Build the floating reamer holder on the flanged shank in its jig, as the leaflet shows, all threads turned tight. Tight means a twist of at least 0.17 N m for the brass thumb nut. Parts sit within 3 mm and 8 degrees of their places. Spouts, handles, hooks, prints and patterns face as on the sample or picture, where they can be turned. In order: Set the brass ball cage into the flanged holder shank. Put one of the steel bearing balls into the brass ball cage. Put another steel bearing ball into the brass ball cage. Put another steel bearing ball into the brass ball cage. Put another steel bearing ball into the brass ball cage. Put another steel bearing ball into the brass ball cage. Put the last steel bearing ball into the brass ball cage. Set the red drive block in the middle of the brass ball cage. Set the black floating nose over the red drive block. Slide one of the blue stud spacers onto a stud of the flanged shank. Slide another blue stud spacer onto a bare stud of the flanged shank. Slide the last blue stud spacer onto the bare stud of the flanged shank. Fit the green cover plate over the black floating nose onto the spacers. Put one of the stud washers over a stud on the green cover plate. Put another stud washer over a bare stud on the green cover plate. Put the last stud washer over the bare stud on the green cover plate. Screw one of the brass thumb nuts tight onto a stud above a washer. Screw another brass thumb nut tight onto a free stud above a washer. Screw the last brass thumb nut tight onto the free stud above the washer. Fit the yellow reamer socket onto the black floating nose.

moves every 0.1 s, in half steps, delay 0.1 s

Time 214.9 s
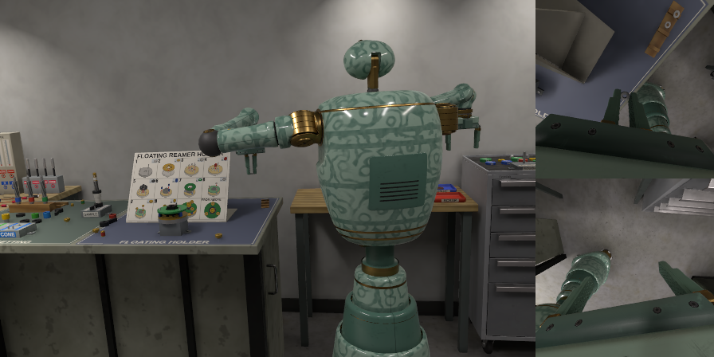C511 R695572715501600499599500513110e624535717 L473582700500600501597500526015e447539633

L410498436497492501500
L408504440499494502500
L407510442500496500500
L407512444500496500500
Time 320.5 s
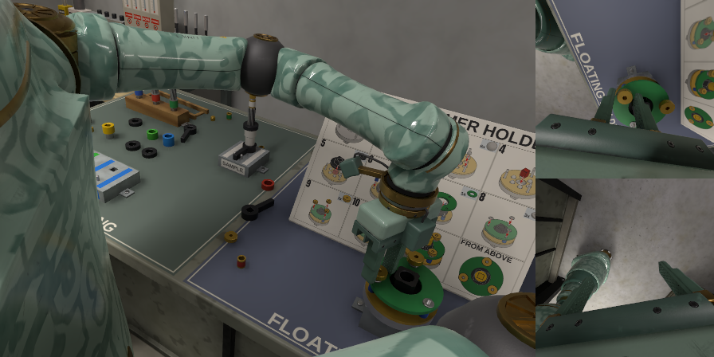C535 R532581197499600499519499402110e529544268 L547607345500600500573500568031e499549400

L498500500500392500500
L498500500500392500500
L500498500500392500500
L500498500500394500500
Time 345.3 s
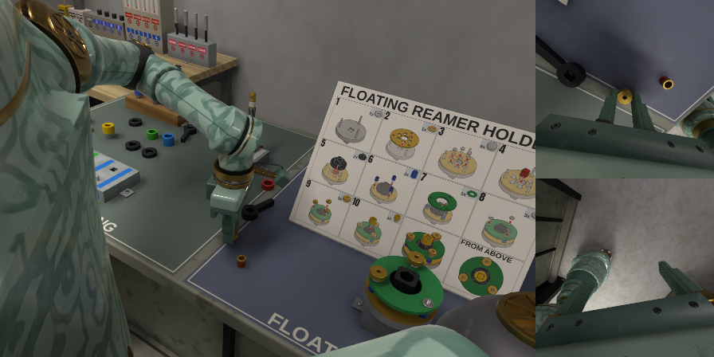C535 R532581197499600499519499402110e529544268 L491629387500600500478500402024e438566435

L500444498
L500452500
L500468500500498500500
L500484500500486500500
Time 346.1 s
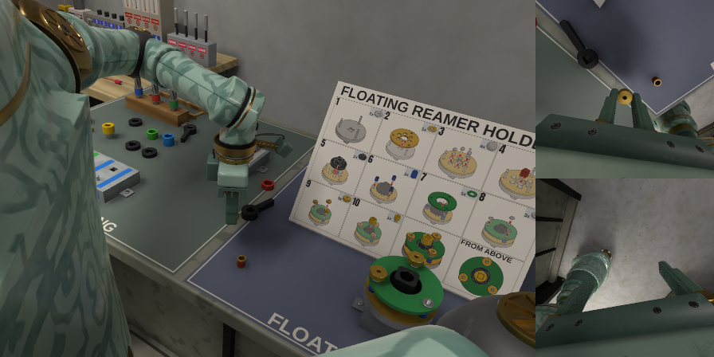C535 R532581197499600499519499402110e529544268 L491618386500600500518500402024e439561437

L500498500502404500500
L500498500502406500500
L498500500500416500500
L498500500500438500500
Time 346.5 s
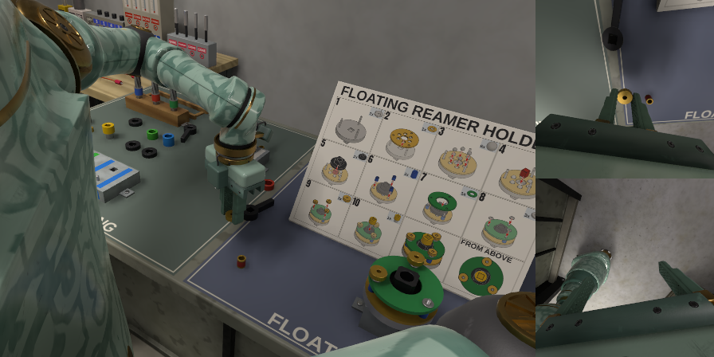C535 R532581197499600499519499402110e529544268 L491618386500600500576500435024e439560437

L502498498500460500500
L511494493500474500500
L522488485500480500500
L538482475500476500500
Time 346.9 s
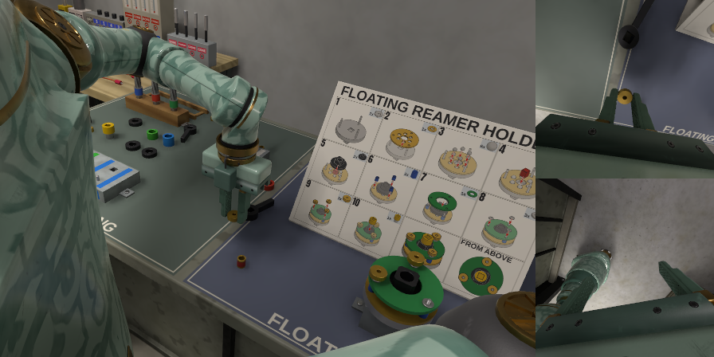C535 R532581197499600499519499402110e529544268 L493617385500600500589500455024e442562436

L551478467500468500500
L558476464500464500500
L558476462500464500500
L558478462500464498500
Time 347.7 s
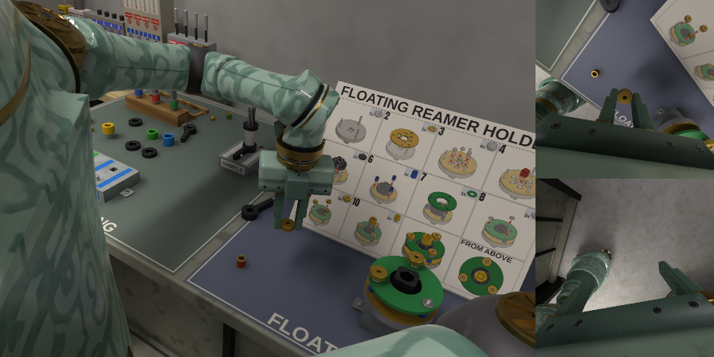C535 R532581197499600499519499402110e529544268 L518608369499600500600501507024e473563424

L558476458500464498500
L559474456500464500500e561486454
L559474454500464500500
L557476453500464498500
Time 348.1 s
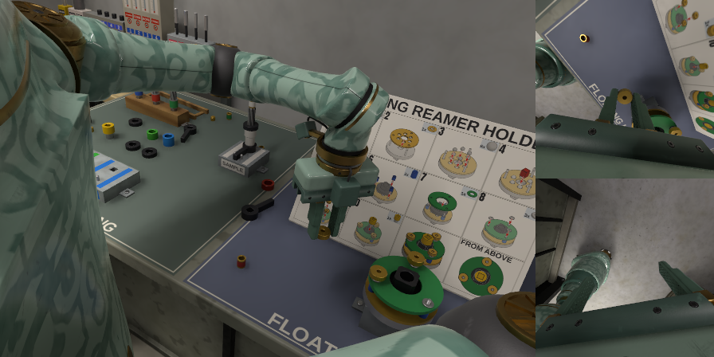C535 R532581197499600499519499402110e529544268 L531603359499600500594501534024e486559414

L557476455500464498500
L556478457498464498500
L556482457498462498500
L554486459500462498500
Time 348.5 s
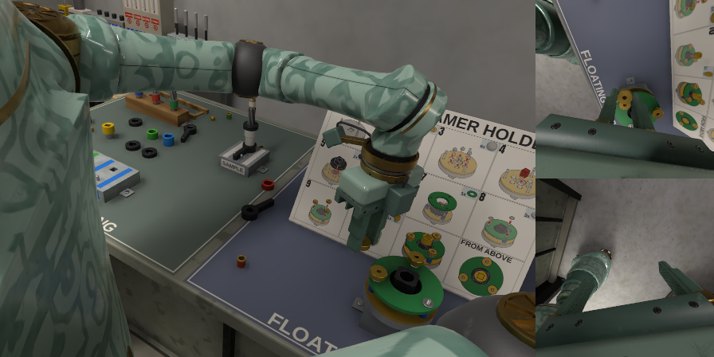C535 R532581197499600499519499402110e529544268 L544598350499600500581501559024e496554403

L554488461500464498500
L554490461500464498500
L552492463500464498500
L551494465500464498500
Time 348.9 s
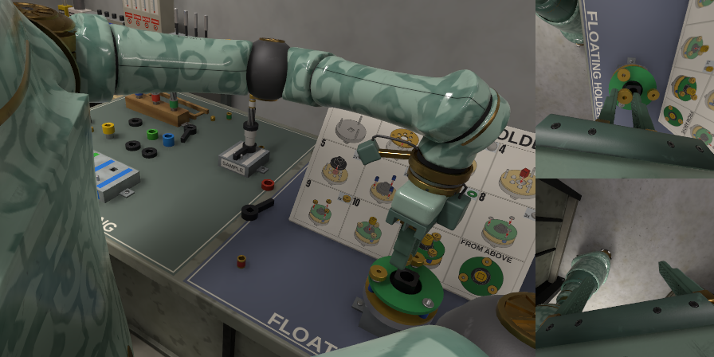C535 R532581197499600499519499402110e529544268 L555596341499600500561500579024e504550391

L551500467500464498500
L545514470498470498500
L534528476498476498500
L518534486500486500500
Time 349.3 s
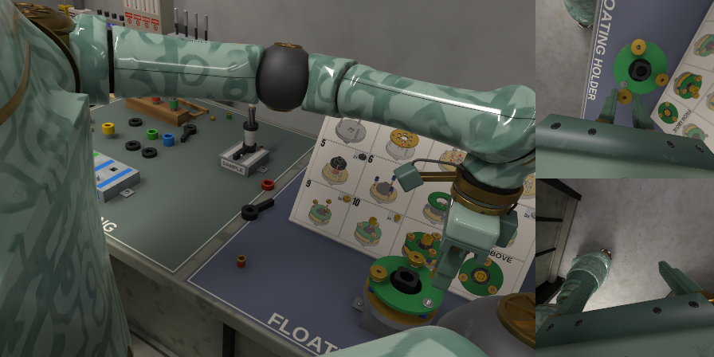C535 R532581197499600499519499402110e529544268 L565599334500600500541500591024e508549378

L506532497
L500518500500500498500
hold
L498500502
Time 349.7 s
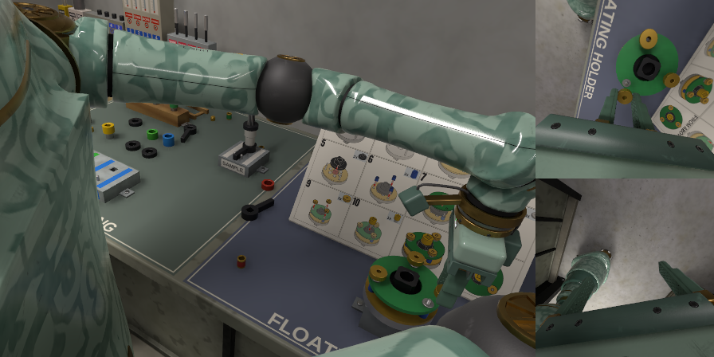C535 R532581197499600499519499402110e529544268 L566603334500600500539500592024e508552377

hold
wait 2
L494500501
L487502504
L485504506
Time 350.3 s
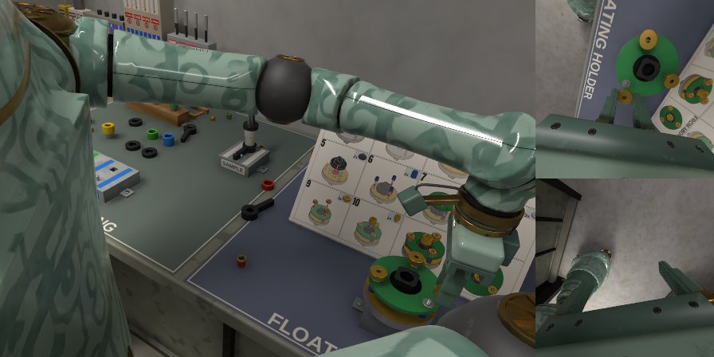C535 R532581197499600499519499402110e529544268 L565603334500600500539500592024e507552378

L487504506
L492508503
L498510502
L500512500
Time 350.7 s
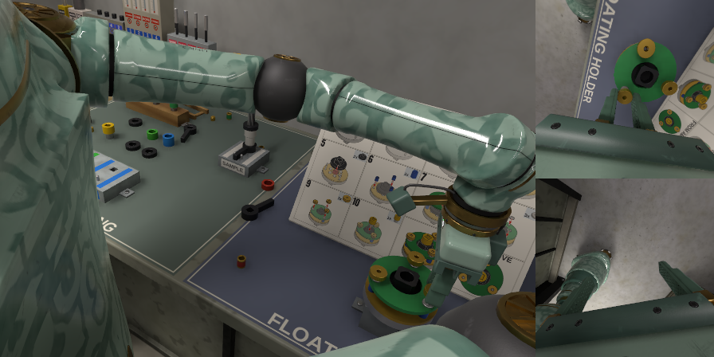C535 R532581197499600499519499402110e529544268 L563605335500600500539500592024e507553380

L498510500
L498506500
hold
hold
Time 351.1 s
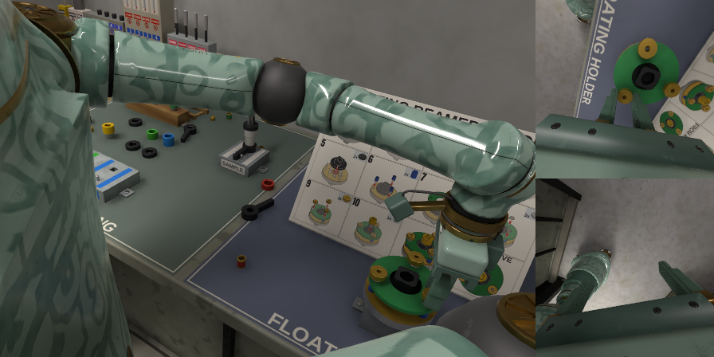C535 R532581197499600499519499402110e529544268 L563606335500600500539500592024e507554380

L498504500500526502500
L498504500500554502500
L498504500498578500500
L498504500498594500500
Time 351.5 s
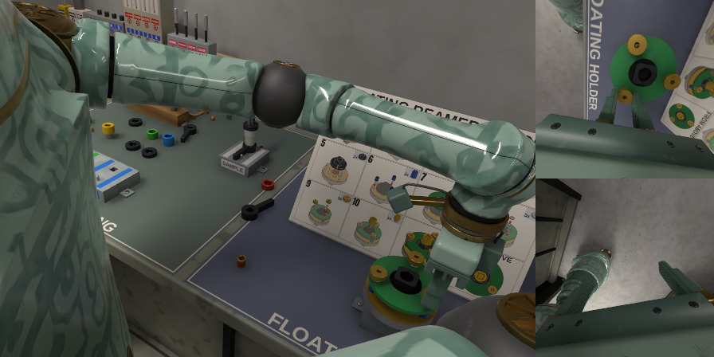C535 R532581197499600499519499402110e529544268 L563606335500600500569500573024e506556380

L498504500500602502500
L498504500500602502500
L500504500500602500500
L500504502500604500500
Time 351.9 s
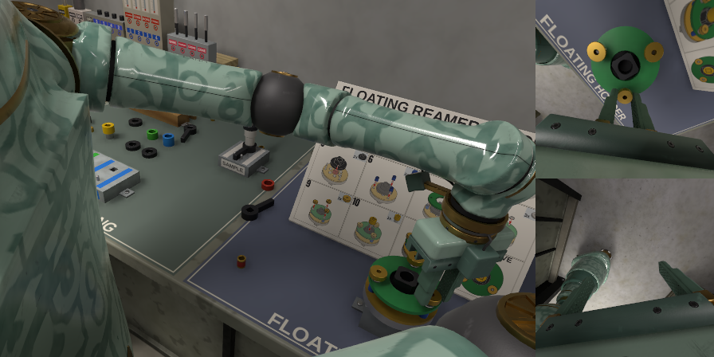C535 R532581197499600499519499402110e529544268 L563606335500600500600500506024e506559379

L500504502498604500500
L500504502498604500500
L500504500500602500500e495522489
L500504500500602500500
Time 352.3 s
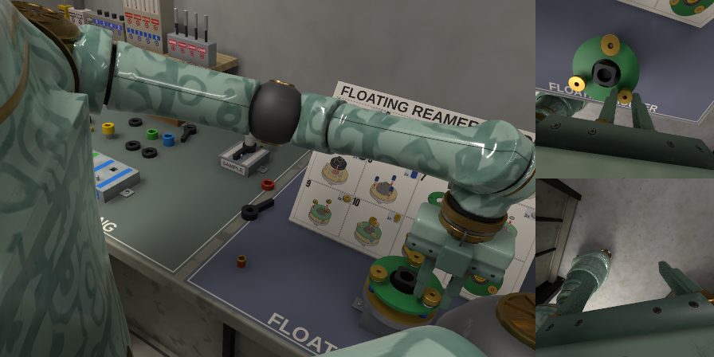C535 R532581197499600499519499402110e529544268 L563606335500600500576500434024e505563377

L500504500500604500500
L502504500500604500500
L502504500498604500500
L502502500498602500500
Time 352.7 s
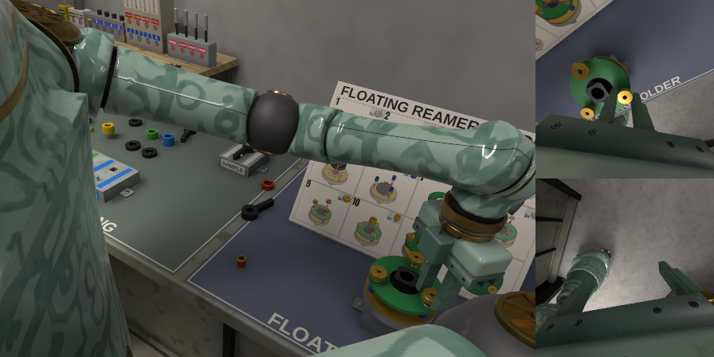C535 R532581197499600499519499402110e529544268 L563606335499600500508500400024e505565375

L502502500498602500500
L502502498498604500500
L500502498498604498500
L500502498498600498500
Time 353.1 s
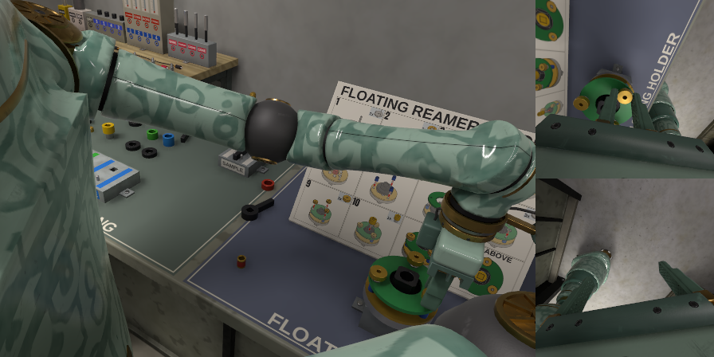C535 R532581197499600499519499402110e529544268 L563607335500600500437500423024e504568374

L500502498498586500500
L500502498500566500510
L500502498500538500507
hold
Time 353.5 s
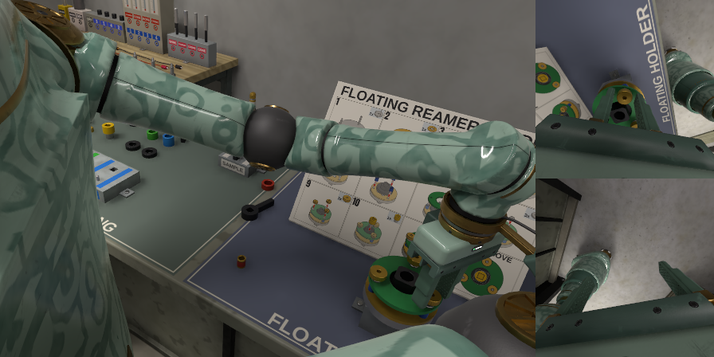C535 R532581197499600499519499402110e529544268 L563607335500600500408500461031e504570373

hold
hold
hold
hold
L500500500500474500500
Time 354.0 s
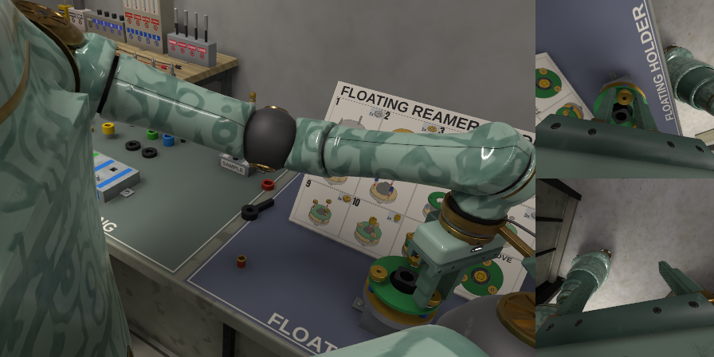C535 R532581197499600499519499402110e529544268 L563607335500600500407500462031e504570373

L498500500500444500500
L498498500500420500500e501498504
L500498500500404500500
L500498500500396500500
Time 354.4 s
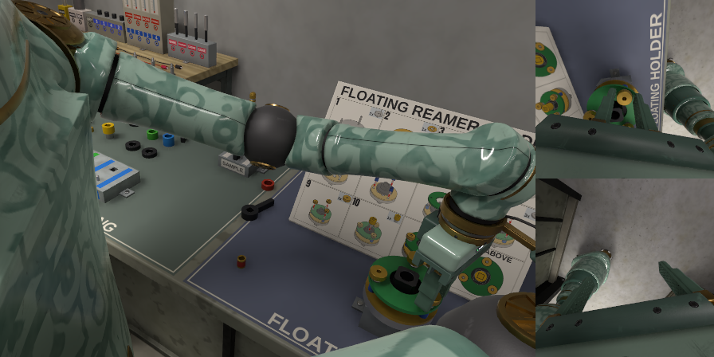C535 R532581197499600499519499402110e529544268 L563607335500600500434500425031e504569374

L500498500500394500500
L498498500500394500500
L498498500502396500500
L498498500502396500500
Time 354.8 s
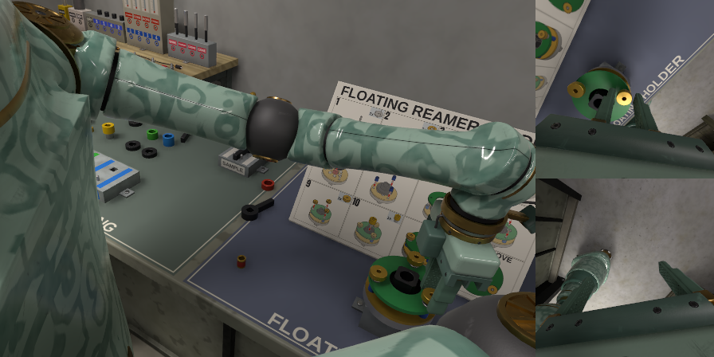C535 R532581197499600499519499402110e529544268 L563607335500600500508500400031e505566376

L500498502500394500500
L500498500500394500500
L498500500500394500500
L498498500500394500500
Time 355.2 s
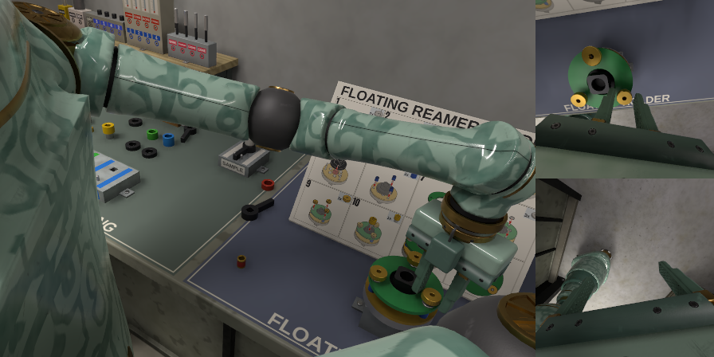C535 R532581197499600499519499402110e529544268 L563607335500600500577500436031e505562378

L498498500500396500500
L498498500502396500500
L500498500502394500500
L500498500500394500500
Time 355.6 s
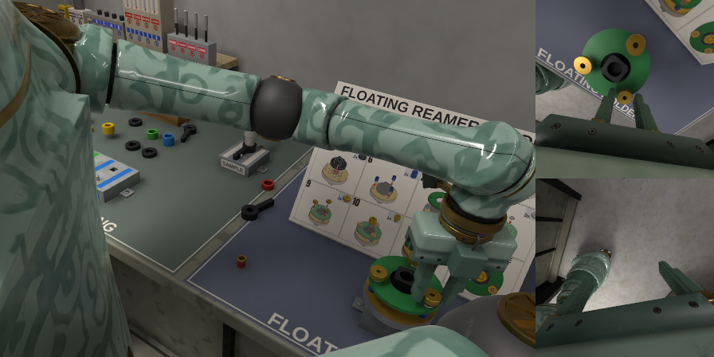C535 R532581197499600499519499402110e529544268 L563607335500600500599500510031e506558379

L498498502500394500500
L498500502500394500500
L500498500500396500500
L500498500500396500500e500490502
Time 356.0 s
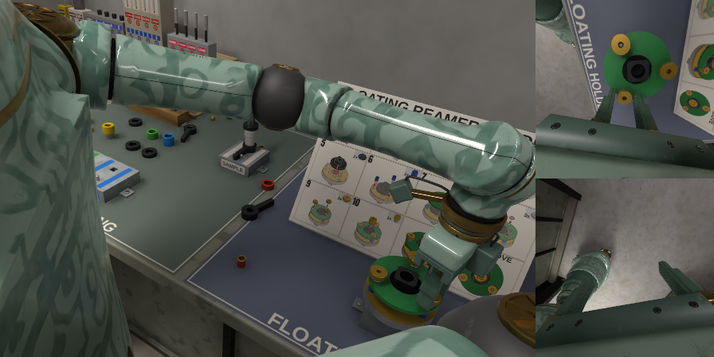C535 R532581197499600499519499402110e529544268 L563607335500600500562500579031e507555380

L498498500500394500500
L498500500500394500500
L498500500500396500500
L500498500500396500500
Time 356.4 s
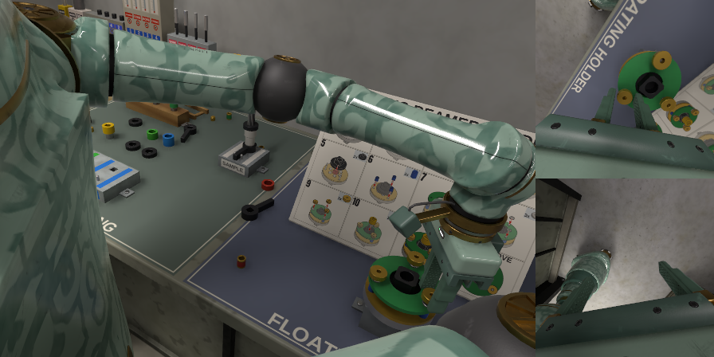C535 R532581197499600499519499402110e529544268 L563607335500600500487500599031e507552381

L500498500500394500500
L500498500500394500500
L498498500500398500500
L498498500500412500500
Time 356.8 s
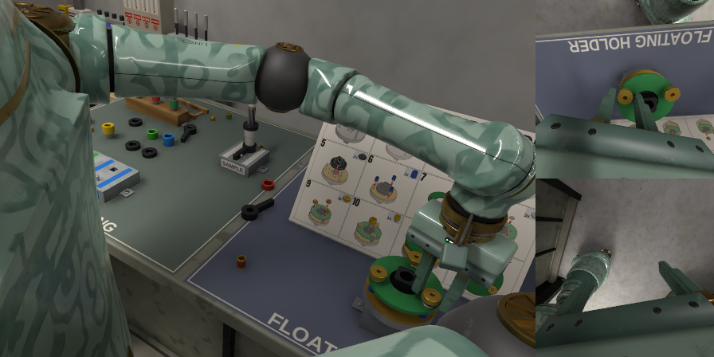C535 R532581197499600499519499402110e529544268 L563607335500600500420500560031e507547381

L498498500500432500500
L500498500500462500500
hold
hold
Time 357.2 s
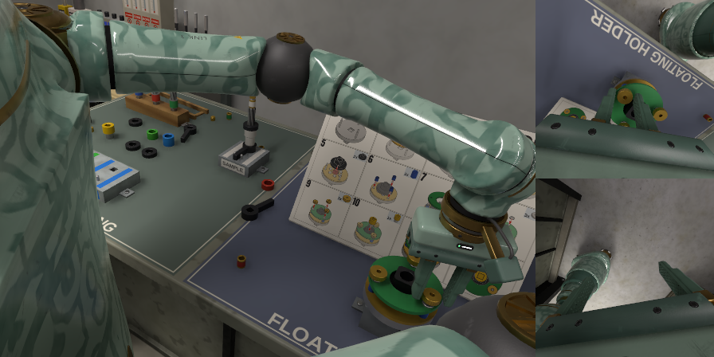C535 R532581197499600499519499402110e529544268 L563607335500600500403500523031e507546381

L498498500500502500469
hold
hold
hold
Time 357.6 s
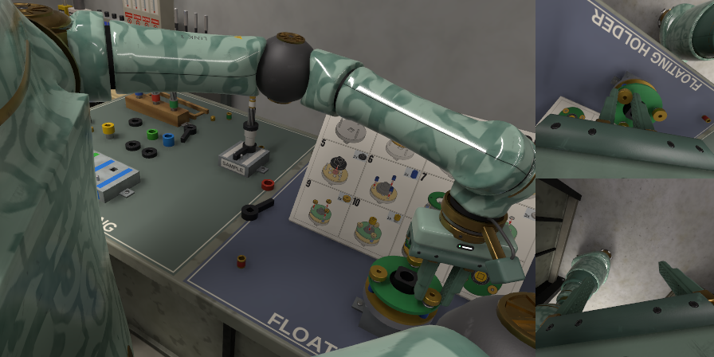C535 R532581197499600499519499402110e529544268 L563607335500600500403500523023e507546381

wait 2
L498500500500526500500
L498500500500556500500
L498500500500582500500
L498500500500600500500
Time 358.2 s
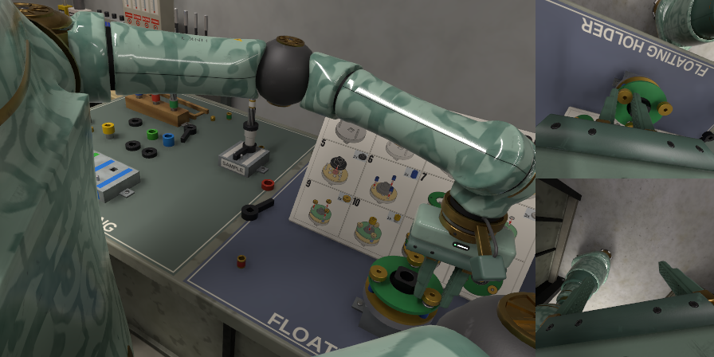C535 R532581197499600499519499402110e529544268 L563607335500600500413500550023e507547381

L498500500498606500500
L498500500498608500500
L498500500498608500500
L498500500500608500500
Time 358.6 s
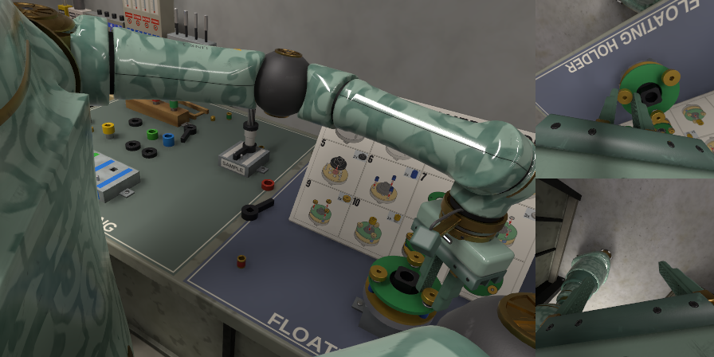C535 R532581197499600499519499402110e529544268 L563607335500600500485500599023e507552381

L498500500500608500500
L498500500500608500500
L498500500500608500500
L498500502498608500500
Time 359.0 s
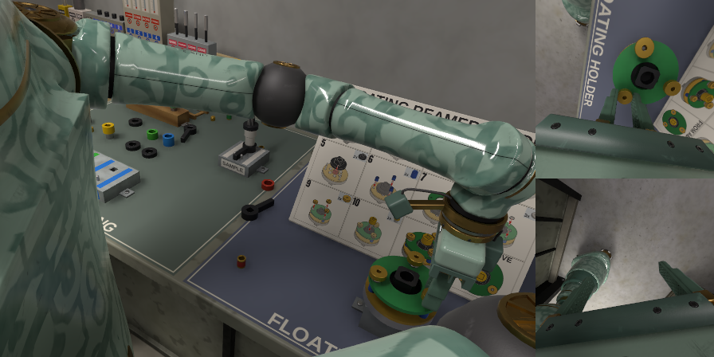C535 R532581197499600499519499402110e529544268 L563607335500600500562500578023e506556380

L498500502498608500500
L498500502500608500500
L498500502500608500500
L498500502500608500500
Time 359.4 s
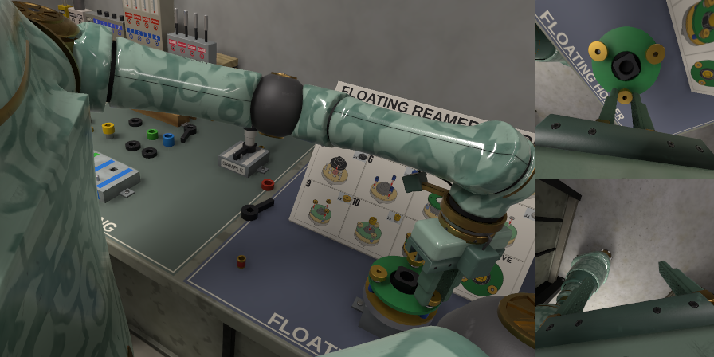C535 R532581196499600499519500402110e529544268 L563607335500600499600500509023e506560379

L498500502500608500500
L498500502500608500500
L498500502500608500500
L498500500500608500500
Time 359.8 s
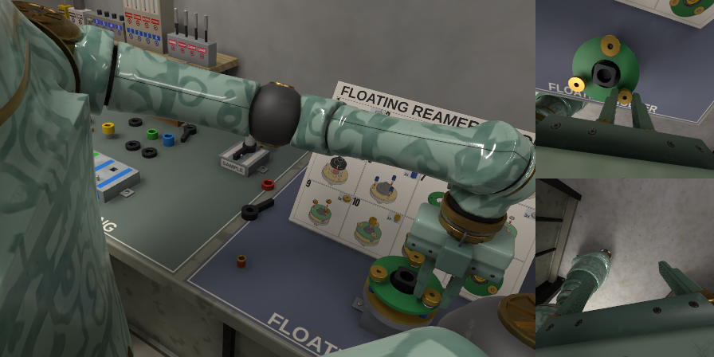C535 R532581196499600499519499402110e529544268 L563607335500600500575500434023e505563378

L498500500500610500500
L498500502500610500500
L498500502500608500500
L498500500500606500500
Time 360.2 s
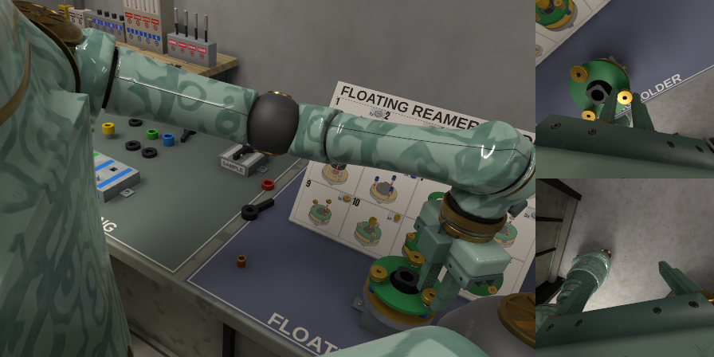C535 R532581196499600499519500402110e529544268 L563607335500600500502500400023e505566376

L498500500500608500500
L498500500498608500500e496520487
L498500500498608502500
L498500500500606500500
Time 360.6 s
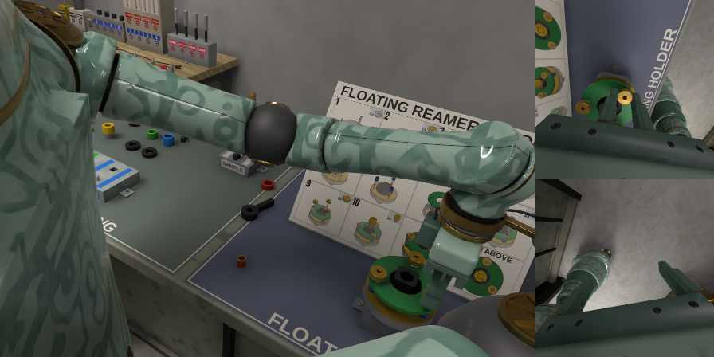C535 R532581197499600499519499402110e529544268 L563607335500600500429500429023e504569373

L498500500500592500500
L498500500500570500510
L498500500500538500508
hold
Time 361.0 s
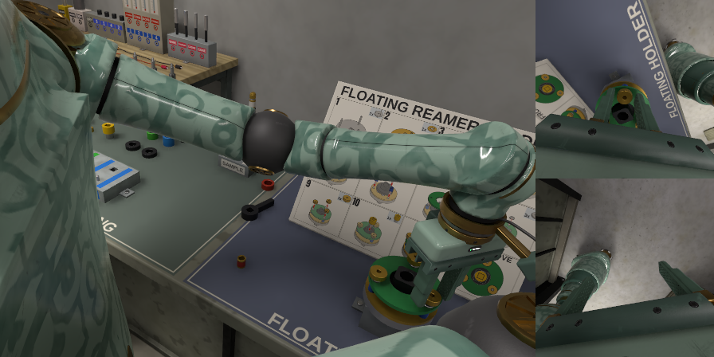C535 R532581197499600499519499402110e529544268 L563607335500600500403500474031e503571372

hold
hold
hold
L498500500500474500500
L500500500500444500500
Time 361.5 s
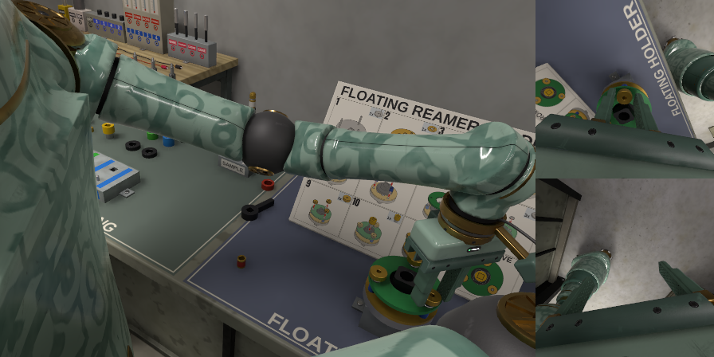C535 R532581197499600499519499402110e529544268 L563607335500600500405500467031e503571372

L500498500500418500500
L500498502500400500500
L498500502500394500500
L498498500500394500500
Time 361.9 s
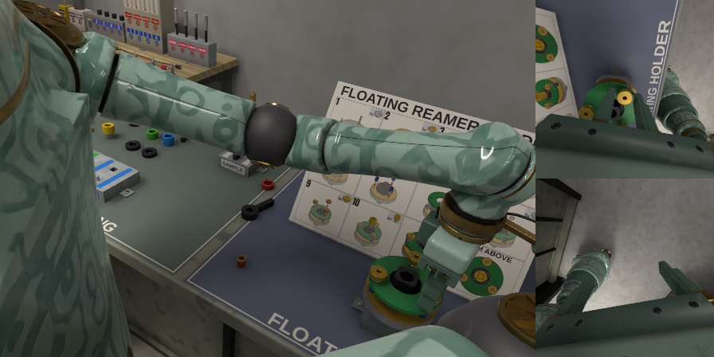C535 R532581197499600499519499402110e529544268 L563607335500600500449500414031e504568374

L498498500500392500500
L500498500500392500500
L500498500500392500500
L498498500502392500500e501492504
